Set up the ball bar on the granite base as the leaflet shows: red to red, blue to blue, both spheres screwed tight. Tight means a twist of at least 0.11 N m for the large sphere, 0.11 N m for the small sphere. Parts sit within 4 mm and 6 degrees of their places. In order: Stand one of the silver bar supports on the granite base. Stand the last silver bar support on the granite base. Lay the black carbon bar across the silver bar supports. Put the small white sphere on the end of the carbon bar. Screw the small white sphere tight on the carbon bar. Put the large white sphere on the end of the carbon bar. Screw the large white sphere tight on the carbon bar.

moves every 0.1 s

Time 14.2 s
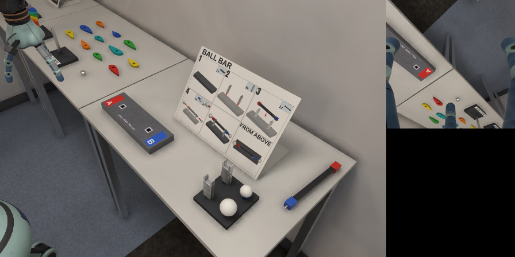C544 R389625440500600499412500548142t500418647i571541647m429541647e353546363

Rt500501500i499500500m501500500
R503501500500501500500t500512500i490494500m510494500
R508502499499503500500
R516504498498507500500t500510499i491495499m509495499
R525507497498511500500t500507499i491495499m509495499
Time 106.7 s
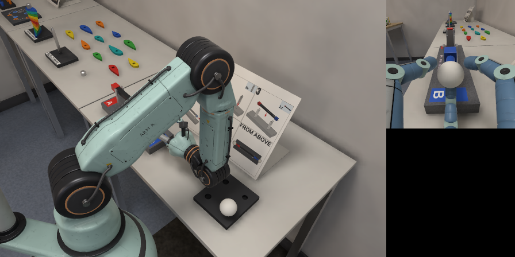C544 R475678434436500577569544558044t500470646i526515647m474516647e507592391

R501500500535500459500
R500500499535499459500
R500500499536499458500
R500500500536500459500
R500500500535500460500t500506500i495497500m505497500
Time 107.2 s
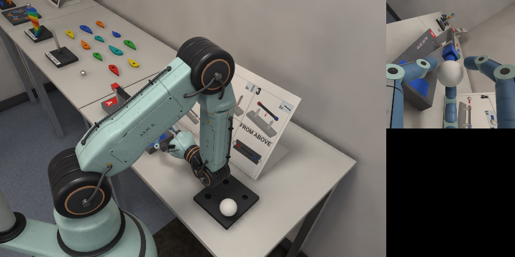C544 R476678433436500577564445554044t500470646i526515647m474516647e507592391

R500500500535499458500t500510500
R501500500532499462500t500505500i495497500m505497500
R500500500521500476500t500499500i495497500m501499500
R500500500t500504499i496498499m505497498
R500500500501500499500t500510496i490495495m511494495
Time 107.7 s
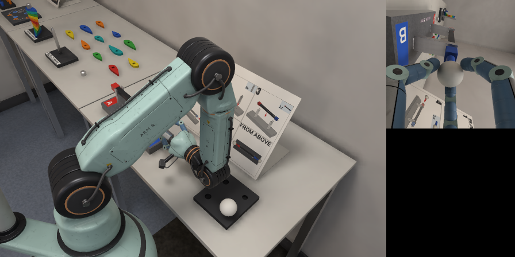C544 R476678433436500577523404519036t500474647i521512647m477513647e507592391

Rt500512496i489493494m514493494
R500500500497500503500
R500500500485500517500
R500500500472500533500
R500500500465500541500t500511496i488493494m513492494
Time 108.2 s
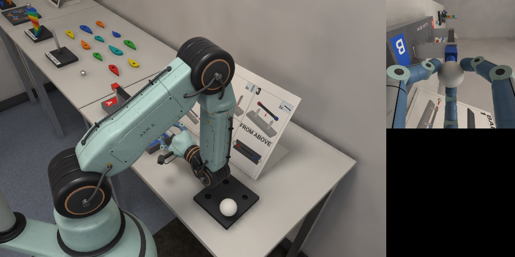C544 R476678433436500577546420538033t500476647i521511647m479513647e507592391

R501500500465500541500t500512495i486492493m514491493
R501500500464501541500t500513494i484492492m515489492
R500500500464501541500t500514494i483491492m516489492
R500500499465500541500
R500500500464500543500
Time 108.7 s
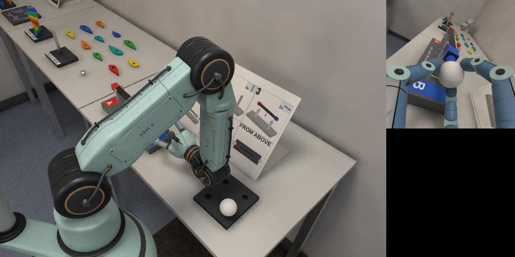C544 R476678433435500576576511564032t500477646i521511646m479513646e507592391

R500500500465501541500
R500500500465501541500
R500500500464501541500
R500500500464500541500
R500500500464500542500
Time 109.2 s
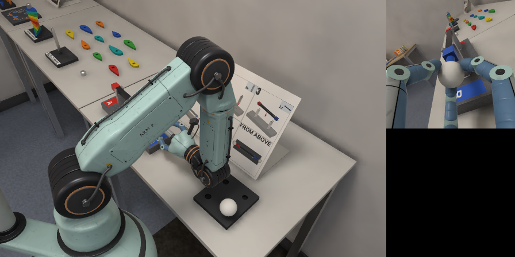C544 R476678433436500576531591526032t500477646i521511646m479513646e507591391

R500501500464501542500
R501500500464501542500
R501500499465501541500t500513495m515488492
R500500500464500541500
R500500500464500541500
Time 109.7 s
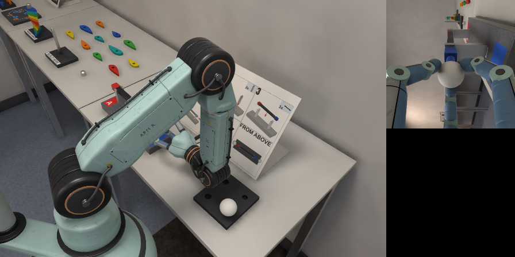C544 R476678433436500577462587469032t500477646i521511646m479513646e507592391

R500500500464501541500
R500500500464501541500
R500500500465500541500
R500500500465500541500
R500500500464500542500
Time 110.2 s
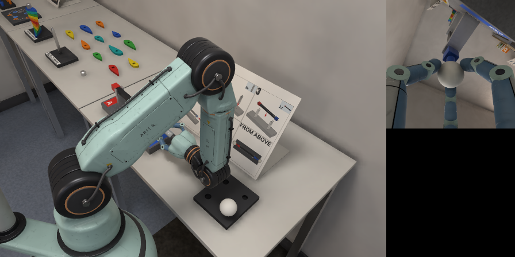C544 R476678434436500577424491436032t500477646i521511646m479512646e507592391

R500500499464500541500
R500500499464500541500
R500499500464500542500t500510496i487494494m512491495
R500500500464500542500t500504499i496498499m504497499
R500500500466500539500t500499500i501501500m499501500
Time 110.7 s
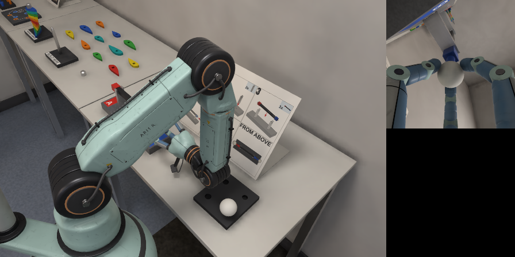C544 R476678433436500577468409473033t500476647i521511646m478513647e507592391

R500500500480500523500t500497500i503502500m497502500
R500500500493500508500t500495500i504503500m496502500
Rt500495500i504503500m496502500
Rm498501500
R500500500503500497500i501501500
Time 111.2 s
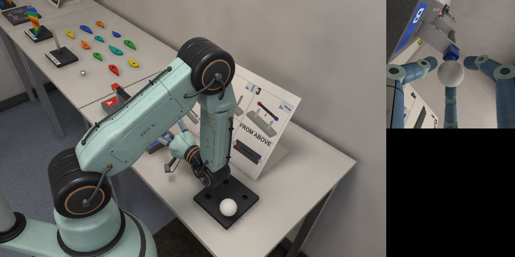C544 R476678433436500577489401490045t500470647i526515647m474515647e507592391

R500500500515500482500
R500500500529500466500
R500500500534500460500
R500500500536500459500
R500500500535499459500
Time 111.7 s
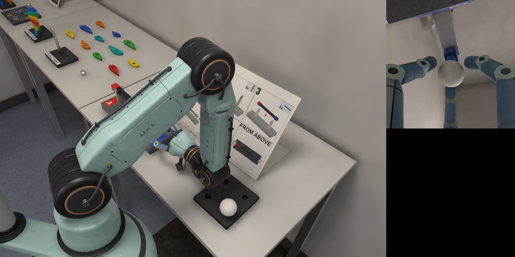C544 R476678433436500577439439449045t500469647i526515647m474515647e507592391

R500500500536500458500
R500500500536500458500
R500500500535500459500
R500500500535500459500
R500500500536499458500
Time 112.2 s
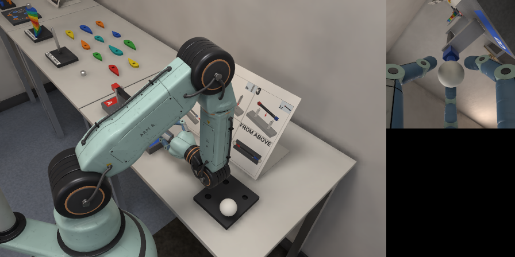C544 R476678433436500577429538441045t500469647i526515647m474515647e507592391

R500500500536499459500
R500500500536500459500
R500500500535500459500
R500500500536500458500
R500500500535500459500
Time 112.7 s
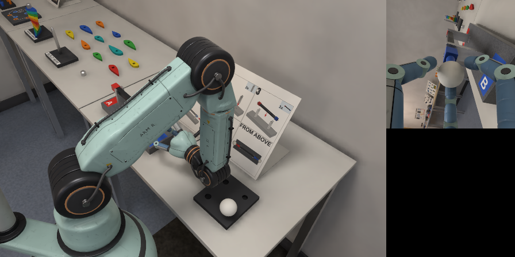C544 R476678433436500577489599491045t500469647i526515647m474515647e507592391

R500500500536500459500
R500500500536499459500
R500500500536499458500
R500500500535500459500
R500500500535500459500
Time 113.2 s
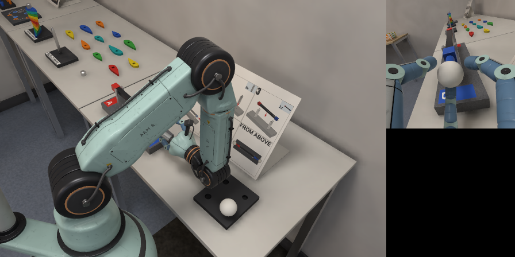C544 R476678433436500577560562550045t500469647i526515647m474515647e507592391

R500500500536499458500
R500500500536499458500
R500500500535500459500
R500500500536500459500
R500500500535499459500
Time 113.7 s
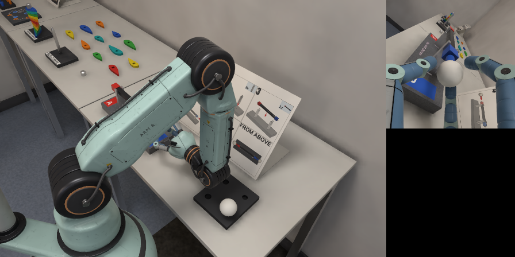C544 R476678433436500577572464560045t500469647i526515647m474515647e507592391

R500500500536499458500t500506500i495497500m505497500
R500500500536500458500i491495500
R500500500533500462500t500506500i495497500
R500500500521500476500t500501500m505497500
R500500500507500491500t500503499i496497499m503498499
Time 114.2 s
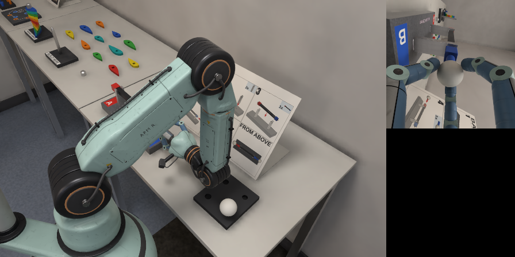C544 R476678433436500577523405519035t500474647i522513647m478513647e507592391

Rt500508497i490493496m509495496
R500500500500500500500t500511495i486491493m512493494
Rt500511496i487492494
R500500500498500503500
R500500500485500518500
